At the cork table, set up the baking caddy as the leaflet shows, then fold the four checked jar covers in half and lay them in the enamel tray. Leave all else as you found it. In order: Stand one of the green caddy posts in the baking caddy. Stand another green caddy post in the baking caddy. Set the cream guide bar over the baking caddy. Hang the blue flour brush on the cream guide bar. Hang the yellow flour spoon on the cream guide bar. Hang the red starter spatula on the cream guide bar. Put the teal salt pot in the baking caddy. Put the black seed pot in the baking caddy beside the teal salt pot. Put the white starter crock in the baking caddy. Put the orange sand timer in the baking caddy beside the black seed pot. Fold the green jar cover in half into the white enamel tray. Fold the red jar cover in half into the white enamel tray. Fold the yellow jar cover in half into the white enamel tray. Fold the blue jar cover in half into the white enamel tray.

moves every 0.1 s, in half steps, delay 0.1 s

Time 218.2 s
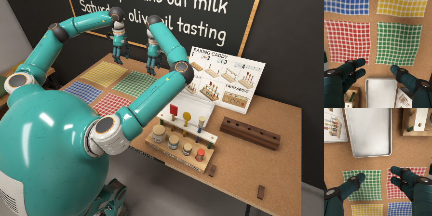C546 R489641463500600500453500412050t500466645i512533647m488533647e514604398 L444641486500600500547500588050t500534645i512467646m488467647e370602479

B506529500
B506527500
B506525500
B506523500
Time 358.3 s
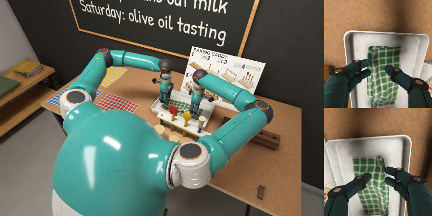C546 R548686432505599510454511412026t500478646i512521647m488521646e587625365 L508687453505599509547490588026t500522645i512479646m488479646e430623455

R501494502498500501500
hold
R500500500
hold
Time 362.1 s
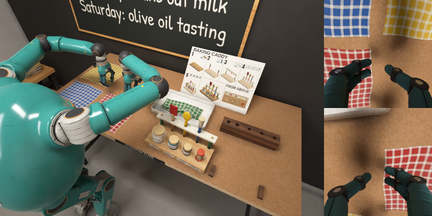C546 R455684468505600509453510412026t500478646i512521647m488521646e492625402 L415686489505599509547490588026t500522645i512479646m488479646e336623492

B497522500
B498519500
B498516499
B498513499
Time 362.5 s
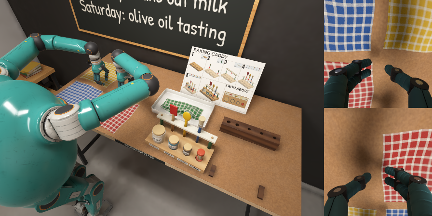C546 R446684472505600509453510412026t500478646i512521647m488521646e484625405 L407686493505599509547490588026t500522645i512479646m488479646e328623496

B498511500
B499508500
B499505500
hold
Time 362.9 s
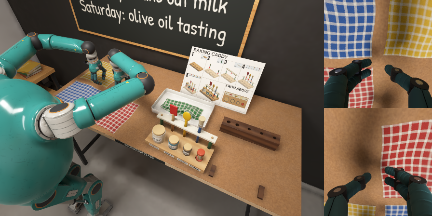C546 R442684473505600509453510412026t500478646i512521647m488521646e481625406 L403686495506599509547490588026t500522645i512479646m488479646e325623497

hold
hold
hold
hold
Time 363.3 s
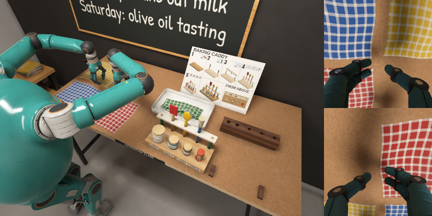C546 R442685473505600509453510412026t500478646i512521647m488521646e481625406 L403686495505599509547490588026t500522645i512479646m488479646e325623497

R499500496t500496500i500504500m500504500 L499500496t500505500i500495500m500496500
R501502489t500492500i500508500m500508500 L500502490t500508500i500492500m500492500
R504504472498500501500m500508500 L500504474498500501500m500493500
R505504458497500502500 L499506460497500502500
R505506448495500504500 L499506450495500504500
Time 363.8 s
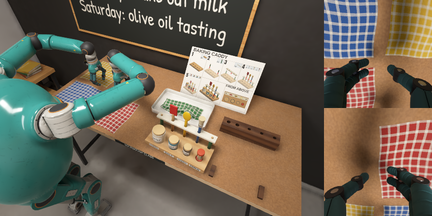C546 R443685469504600508453509412040t500471646i512528647m488527646e483625402 L402687491505600508547491588040t500529645i512472647m488472646e326623497

R506506442494500502500 L500506447495500504500
R508508441494500502500 L498508446494500502500
R508508441495500504500 L498508446494500502500
R506506442495500504500 L500508444
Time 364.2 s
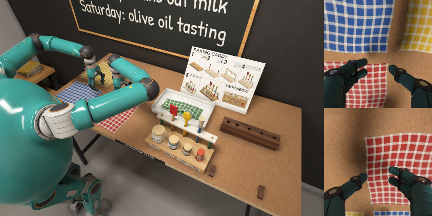C546 R444687458503600505453505412042t500470646i512529647m488529646e487625396 L402688481503600505547494588042t500530645i512471647m488471646e328624497

R506506442 L500506447497500502500
R505508441494500502500 L498508446495500504500
R506508442 L498508446495500504500
R507506447495500504500 L499508450495500504500
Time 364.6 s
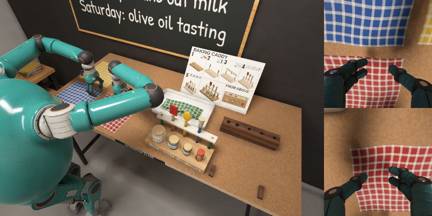C546 R445688445501600502453502412042t500470646i512529647m488529646e491625387 L402689468501600502547498588042t500530645i512471647m488471646e332626496

R506506452e512488460 L500506457494500502500
R503504468497500502500 L500504470
R501500484 L501502484
R501500494 L501500494
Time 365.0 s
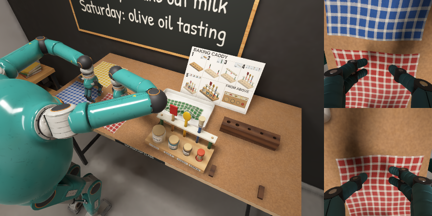C546 R446689435499600499453499412042t500470646i512529647m488529646e494623378 L402691459500600499547501588042t500530645i512471647m488471646e336628495

hold
hold
R500508500 L500506500
R500516500 L501516502
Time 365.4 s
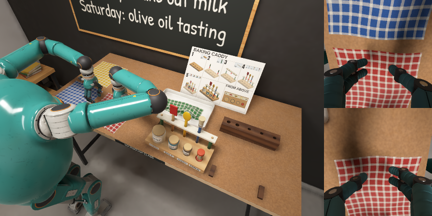C546 R447690435499600499453499412042t500470646i512529647m488529646e494623378 L402691458500600499547501588042t500530645i512471647m488471646e336628495

R503526500 L501528502
R504534502 L502534503
R504538502 L502536503e503514498
R504534502 L501534502
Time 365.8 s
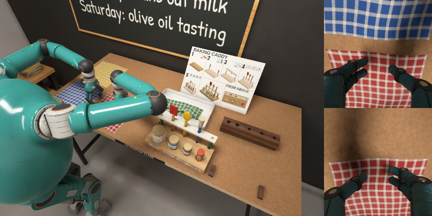C546 R447697435499600499453498412042t500470646i512529647m488529646e494627378 L402698459500600498547502588042t500530645i512471647m488471646e336631494

R503524500 L500524500
R500516500 L500516500
R500512500 L500512500
R499512498 L500512500
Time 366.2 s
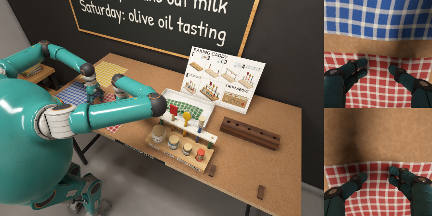C546 R448701435499600499453498412042t500470646i512529647m488529646e494629379 L402702459500600499547501588042t500530645i512471647m488471646e337633494

R500508500 L500508500
R500504500 L500506500
R500502500 Lt500501501
hold
hold
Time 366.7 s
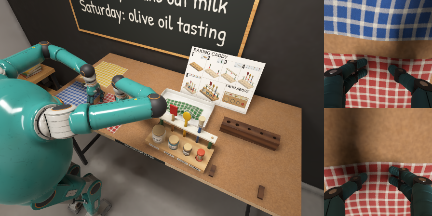C546 R447702435499600499453499412042t500470646i512529647m488529646e494630379 L403703459500600499547501588041t500529645i512471646m488471646e337634494

R500506500i500499499 L500508500
R500508500t500504500i500495500m500496500 L500510500t500497501i500504500m500504500
R500508500t500505500m500495500 Lt500496500m500505500
Li500505500
Rt500506500i500499500m500495500 Lt500499500i500505500m500505500
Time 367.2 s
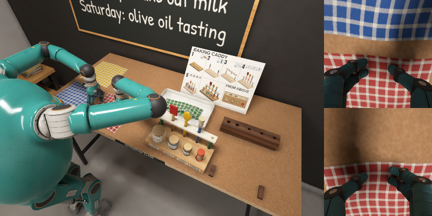C546 R447702435499600499453499412040t500471646i512530647m488525646e494630379 L403703459500600500547500588038t500528645i512471647m488475646e337634494

R500510500m500495500 Li500501500m500505500
Rt500506499
Rt500506499i500499499m500495500 Lt500499500m500505500
Rm500495500 Lt500500501m500505500
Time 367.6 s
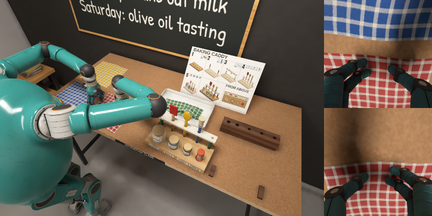C546 R448702435500600500453499412036t500472646i512531647m488520646e494630379 L403703459500600499547500588036t500528645i512471647m488480646e337634494

Ri500499500
Ri500500501m500495500 Lm500505500
Rm500495500 Lm500505500
Rt500506500 Lm500506500
